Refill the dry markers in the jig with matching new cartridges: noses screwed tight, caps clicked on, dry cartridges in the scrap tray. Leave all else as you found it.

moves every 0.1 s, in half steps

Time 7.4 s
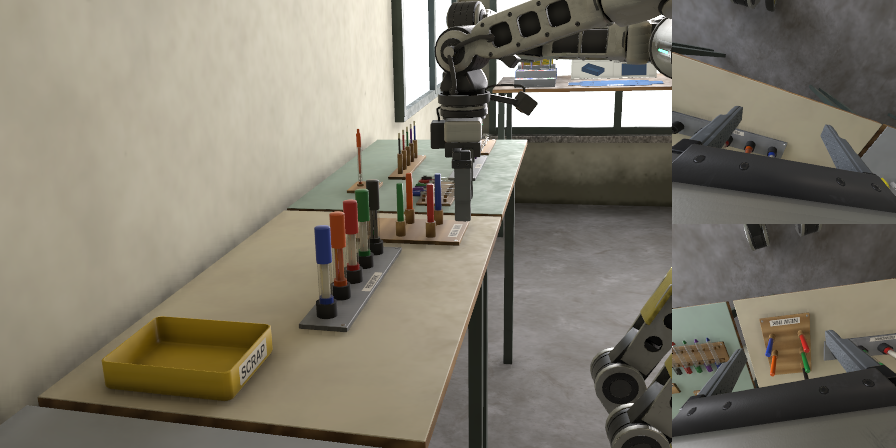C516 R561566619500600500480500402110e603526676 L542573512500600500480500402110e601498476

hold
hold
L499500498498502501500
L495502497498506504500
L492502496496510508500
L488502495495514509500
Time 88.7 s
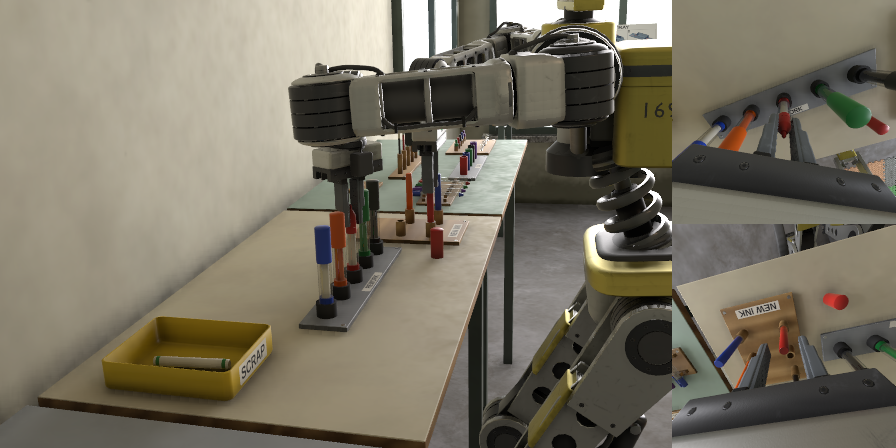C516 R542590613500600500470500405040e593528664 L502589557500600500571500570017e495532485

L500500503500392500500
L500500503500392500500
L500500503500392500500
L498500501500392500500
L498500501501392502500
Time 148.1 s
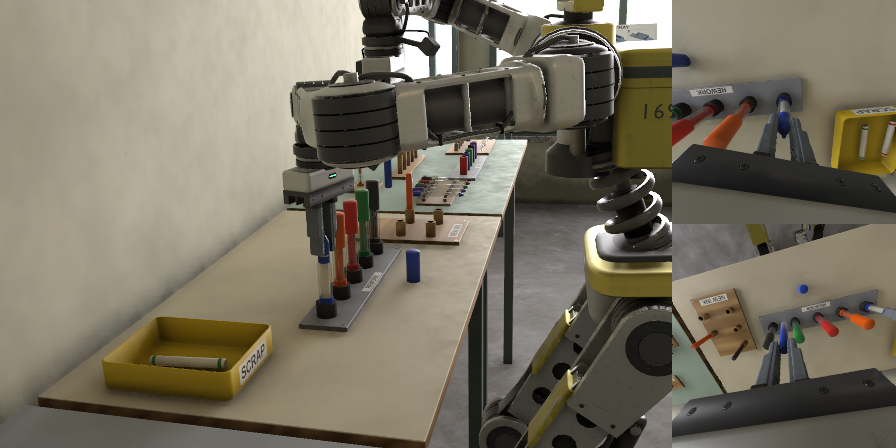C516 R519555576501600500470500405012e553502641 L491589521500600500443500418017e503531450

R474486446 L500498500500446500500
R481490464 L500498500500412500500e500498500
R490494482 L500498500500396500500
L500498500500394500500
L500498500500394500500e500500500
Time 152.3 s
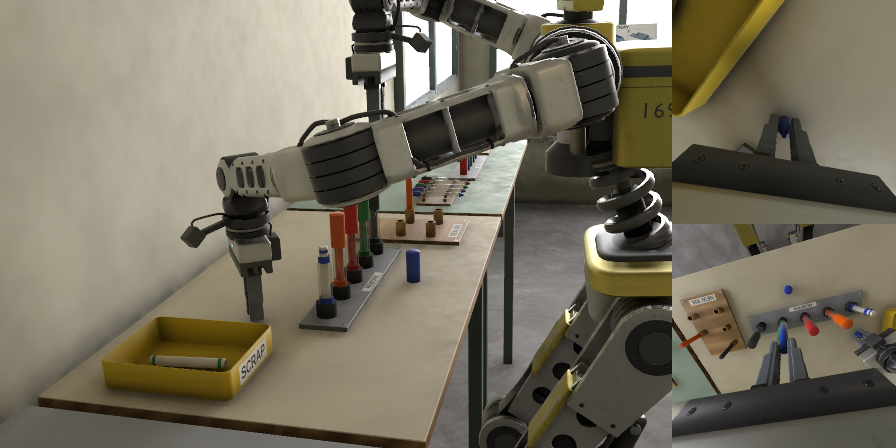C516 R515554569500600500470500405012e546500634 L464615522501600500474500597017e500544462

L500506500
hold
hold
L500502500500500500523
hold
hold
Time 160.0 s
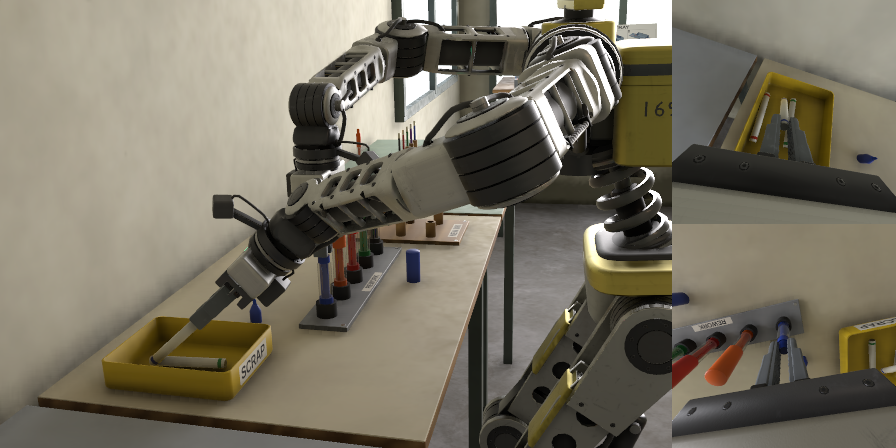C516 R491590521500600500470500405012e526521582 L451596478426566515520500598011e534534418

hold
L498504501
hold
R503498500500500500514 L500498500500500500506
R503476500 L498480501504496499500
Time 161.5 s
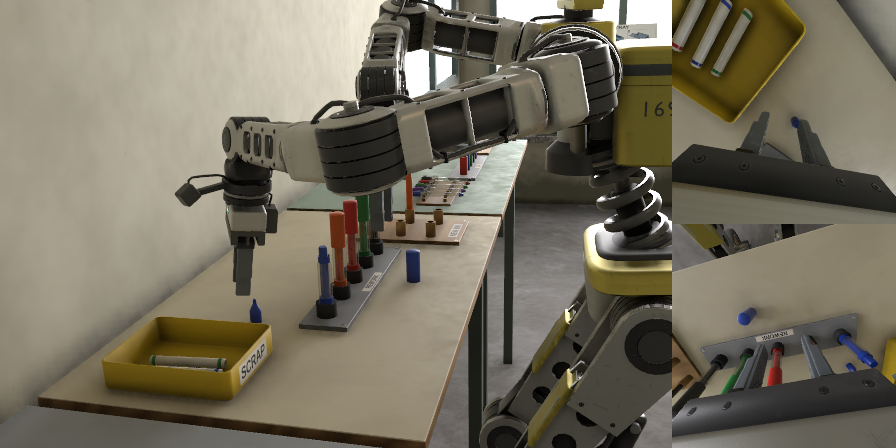C516 R516589547499600500470500405048e531512613 L461599516490600502479496598040e504538450

R566552567 L520522564497486471500
R555542553 L512512537498494486500
R540530539e514504530 L506504513499498496500
R524518522
L499500498
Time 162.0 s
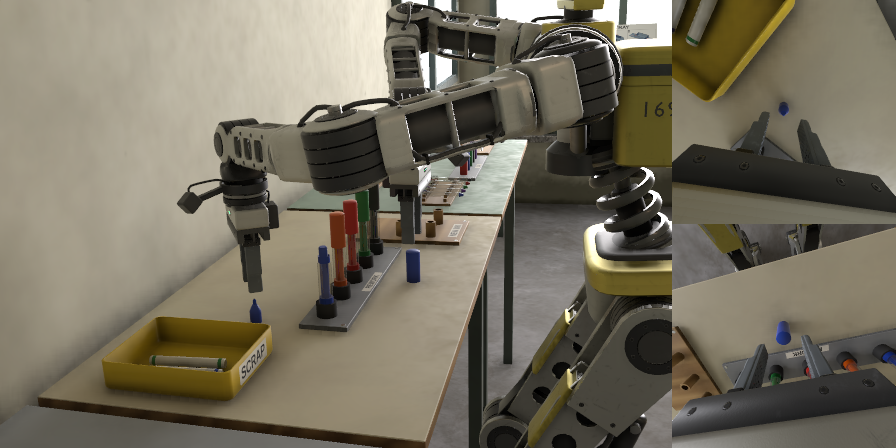C516 R528597558499600500470500405048e535515624 L464601522500600500474500597040e500540460

hold
hold
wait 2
R500522500 L500536500
R500546500 L500568500
R500560500 L500570500
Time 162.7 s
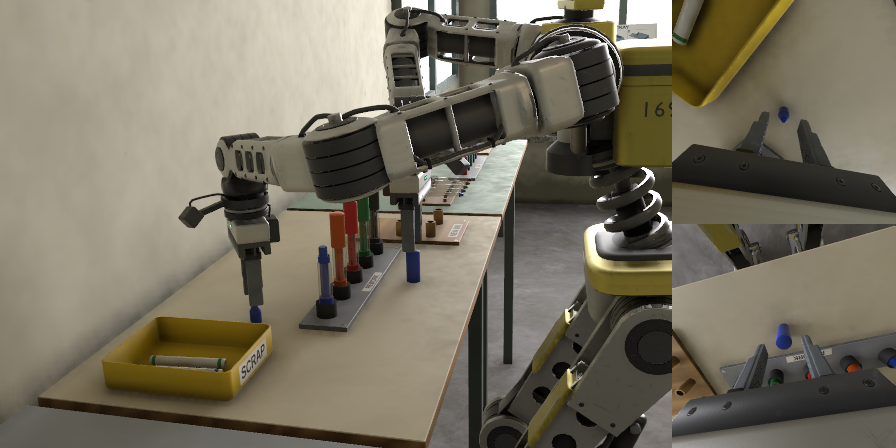C516 R527602558500600500470500405048e534518624 L463609522500600500474500597040e500544461

R500558500 L500550500
R501546502 L500526500
R501530502 L500508500500500500460
R500514500
hold
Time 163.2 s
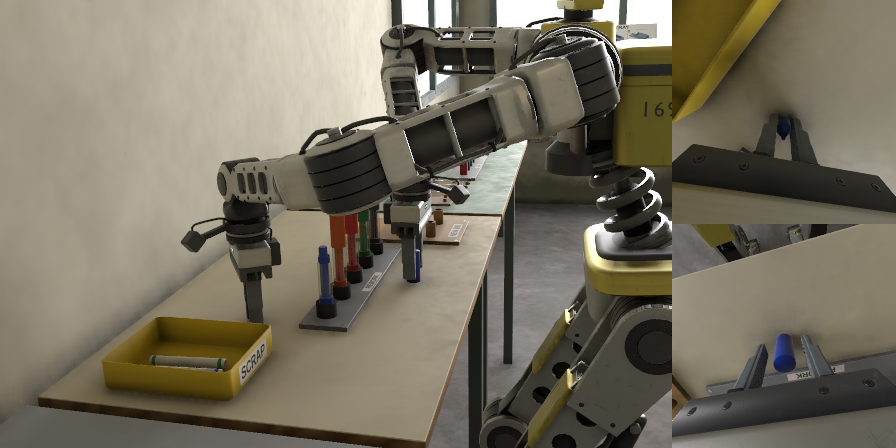C516 R527613558500600500470500405048e533525622 L463616522500600500475500597017e501547462

R500502500
R500502500502500499460
R500500500502500499460
R500498500500500500460
R500500500500500500477
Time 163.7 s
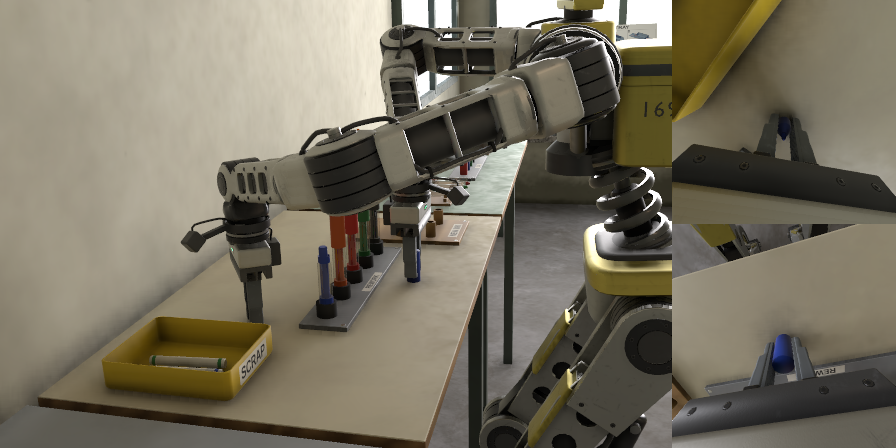C516 R527613558500600501470501405023e533525622 L463616522500600500474500597017e501547462

R500494500
R500464500
R500428500 L500494500
R500400500 L502466499500492500500
R500386500e521426516 L503432500500484500500
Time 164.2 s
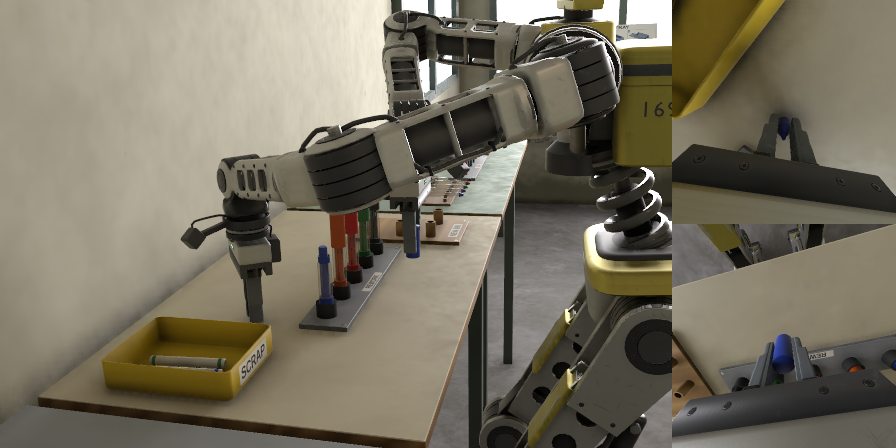C516 R527599558500600500470500405023e535517624 L463613522500600500472500596017e501545461

R501384502 L508404501500478500500
R503394500 L516390500500474500500
R500422500 L526386499500474500500
R500450500 L540396498499476498500
R500474500 L557422497499476498500
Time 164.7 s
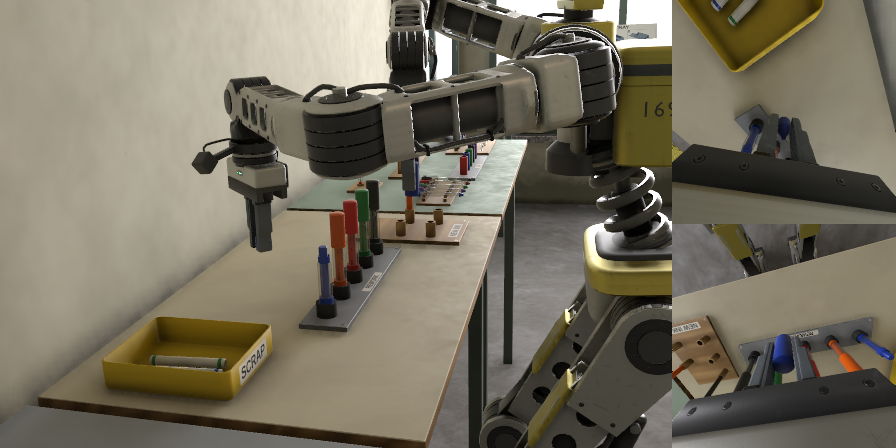C516 R528575558500600501470501405023e540503627 L469584522499600500451500587017e500534457

L573450497499478498500
L584484495500478500500e511488473
L587512495502478499500
L563536497500480497500
L530550498500486497500
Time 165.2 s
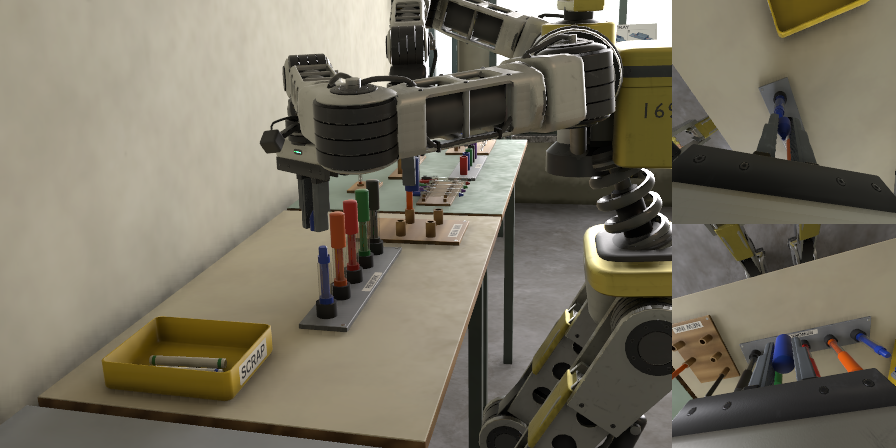C516 R528573558500600501470501405023e540503627 L490581521499600500434499575017e503533450

L508544501499492498500
L501528502
L500514500
hold
hold
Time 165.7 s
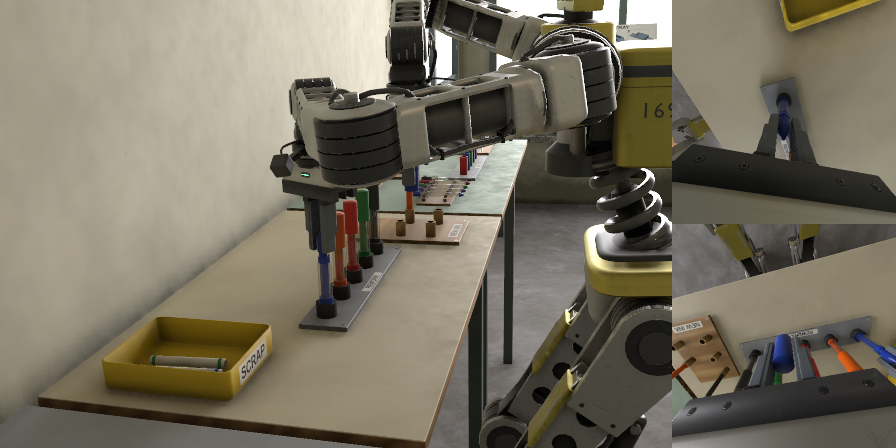C516 R528573558500600501470501405023e540503627 L491588521500600499431500573017e503536450

hold
L500506500503506500500
L498514501502520499500
L498512501500558500500
L500508503500596500500
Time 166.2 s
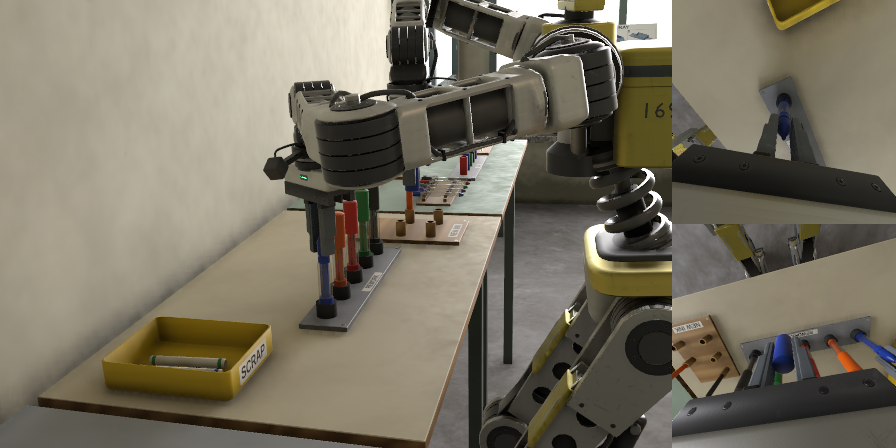C516 R528573558500600501470501405023e540503627 L491589521500600500448500586017e504537450

L500508503500614500500
L500508503500618500500
L500508500500620500500e500492497
L500508500502620499500
L500508500500618500500
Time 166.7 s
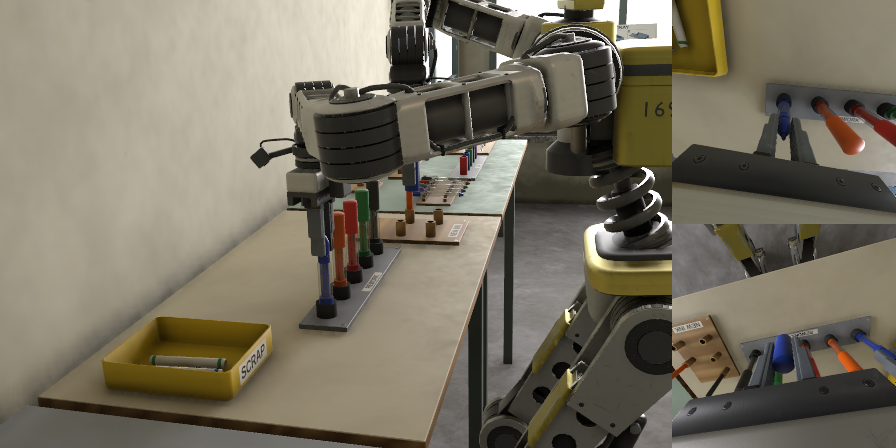C516 R528573558500600501470501405023e540503627 L491589521500600500552500585017e503535450

L500508500500618500500
L500508500500618500500
L500508500500618500500
L499508498500618500500
L499508498500618500500e500492497
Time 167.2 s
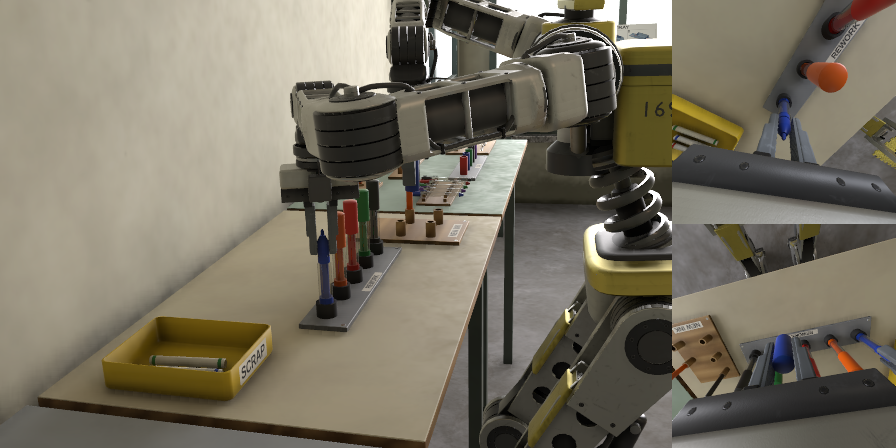C516 R528573558500600501470501405023e540503627 L491589521500600500600500492017e503535450

L499508498500618500500
L497508500500618500500
L497508500500618500500
L497508500500618500500
L497508500500618500500
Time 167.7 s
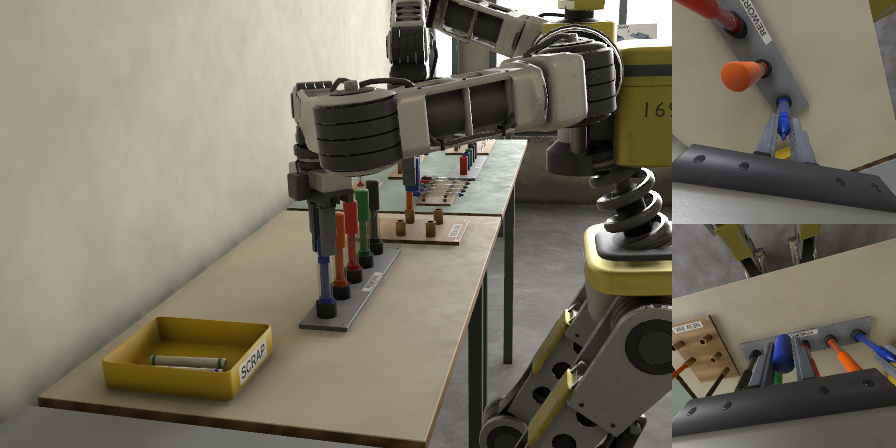C516 R528573558500600501470501405023e540503627 L491589521500600500537500407017e503533450

L497506500500618500500
L496504501500620500500e498490501
L496502501500612500500
L496500501501576502500
L497500503501536502510
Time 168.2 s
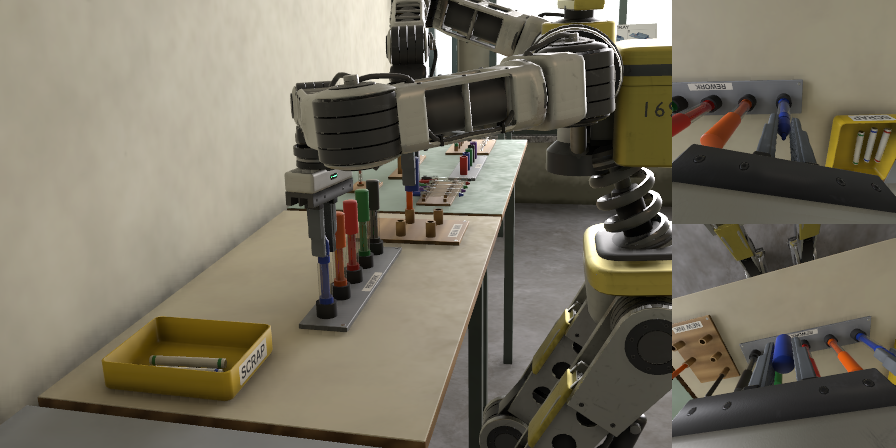C516 R528573558500600501470501405023e540503627 L491589521500600500444500417017e503532449

L497500503500506500500
L498500501500484500500
L499500498500442500500
L499500498500404500500
L500500500500386500500
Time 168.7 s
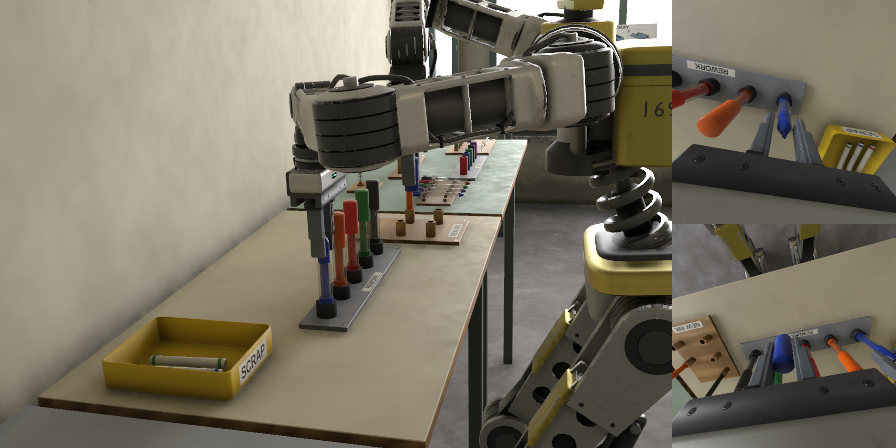C516 R528573558500600501470501405023e540503627 L491589521500600500477500403027e503532450

L500500500500382500500
L500500500500382500500e500500500
L500500500500384500500
L501500502500384500500
L500502500500382500500
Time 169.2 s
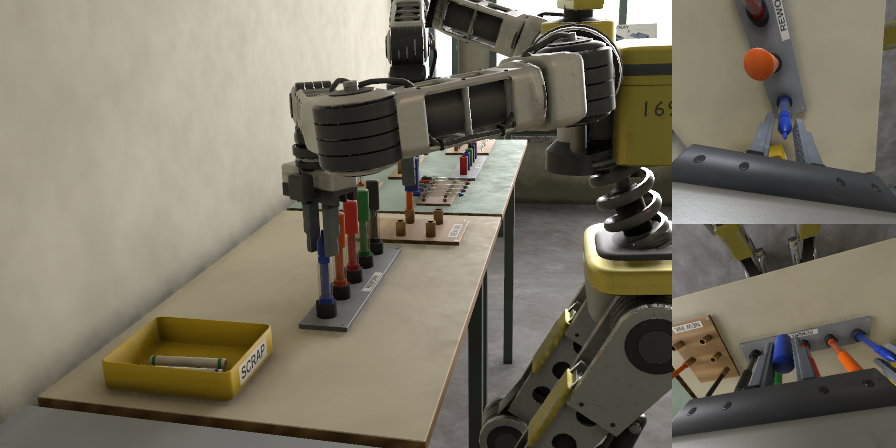C516 R528573558500600501470501405023e540503627 L491589521500600500577500436027e503533450

L500500500500382500500
L500500500500382500500e500498497
L500500500500384500500
L500500500500384500500
L500500500500382500500
